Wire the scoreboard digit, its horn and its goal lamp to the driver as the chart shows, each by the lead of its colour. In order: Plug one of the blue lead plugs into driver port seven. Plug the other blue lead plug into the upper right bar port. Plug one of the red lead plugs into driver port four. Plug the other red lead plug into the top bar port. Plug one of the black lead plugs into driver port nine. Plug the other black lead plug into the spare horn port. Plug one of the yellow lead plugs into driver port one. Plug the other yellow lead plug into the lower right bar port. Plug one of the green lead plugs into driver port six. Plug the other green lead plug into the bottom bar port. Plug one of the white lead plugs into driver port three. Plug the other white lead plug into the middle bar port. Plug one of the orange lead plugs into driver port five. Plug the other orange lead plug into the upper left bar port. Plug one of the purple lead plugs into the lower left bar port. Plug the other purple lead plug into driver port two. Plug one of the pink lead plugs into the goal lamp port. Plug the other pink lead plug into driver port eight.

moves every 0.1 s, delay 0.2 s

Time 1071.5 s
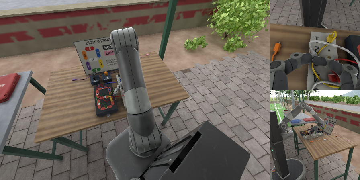C553 R494677371517571431405494471000t500483660i530627655m500502651r470626655e492561347 E459553

R472500496
R481499498
R492499499
hold
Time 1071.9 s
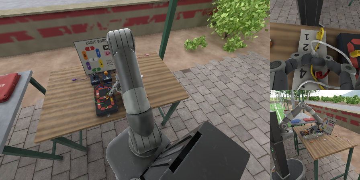C553 R483677370518571431405495470000t500483660i530627655m500502651r470626655e488561346 E460553

hold
R500491500
R501480500
R504471500501503500500
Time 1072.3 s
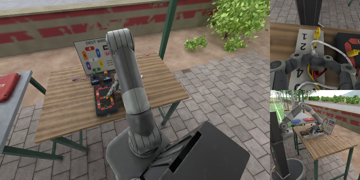C553 R483675369517570431405495471000t500483660i530626655m500502651r470626655e489560345 E459553

R507466501502506500500
R512462503503511501500
R516461504504515501500
R522464505505518500500
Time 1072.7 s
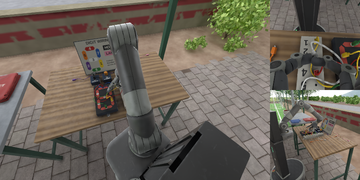C553 R486661370510573433402495480000t500483660i530626655m500502651r470626655e494552338 E459553

R527467506506520500500
R532472508506521499500
R537477508506522498500
R539483509507523498500
